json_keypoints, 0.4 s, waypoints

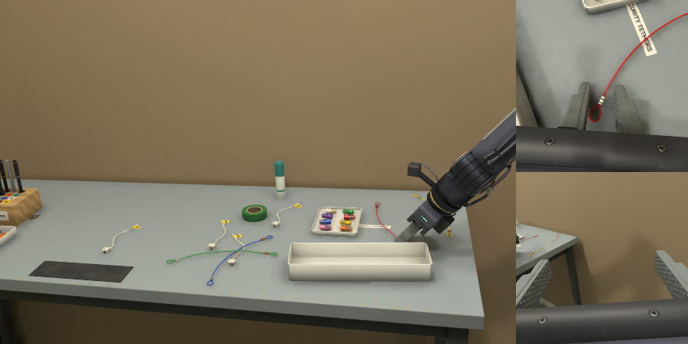R 379 -65 216, 54 84 -7, 84 -54 4, 110. L 276 549 16, -1 62 -78, 100 1 0, 24. Base. Camera -822 68 641, 73 58 -36, 60 -80 -7
{"right": {"points": [313.4, -165.0, 224.1, 324.1, -29.4, 212.9, 433.2, -99.9, 218.5]}, "left": {"points": [277.3, 474.1, 109.4, 298.4, 549.2, 15.6, 254.2, 548.6, 15.6]}, "base": [0.0, 0.0, 0.000]}

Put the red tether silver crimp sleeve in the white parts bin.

{"right": {"points": [313.2, -164.7, 224.4, 324.0, -29.1, 213.2, 433.1, -99.5, 218.9]}, "left": {"points": [277.3, 473.8, 104.6, 286.1, 548.3, 10.5, 266.1, 548.0, 10.5]}, "base": [0.0, -0.1, 0.000]}
